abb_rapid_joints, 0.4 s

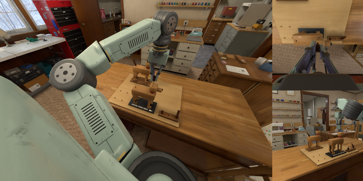R joints -81 111 67 102 64 106 141, 622 188 277, 0 0 -100, 19 -98 0, 11. Torso joints 618. Base. Head 34 45. Camera 224 45 581, 59 39 -71, 56 -83 0
MoveAbsJ [-81.4,110.8,67.3,102.2,64.0,106.4,140.5], vmax, fine, tool0;
g_MoveTo 10.9;
Set_torso [618.4];
Set_base [0.0,0.0,0.0];
Set_head [33.8,44.9];

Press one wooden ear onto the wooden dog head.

MoveAbsJ [-81.9,109.3,68.4,104.3,65.7,104.7,140.0], vmax, fine, tool0;
g_MoveTo 0.4;
Set_base [0.0,0.2,0.0];
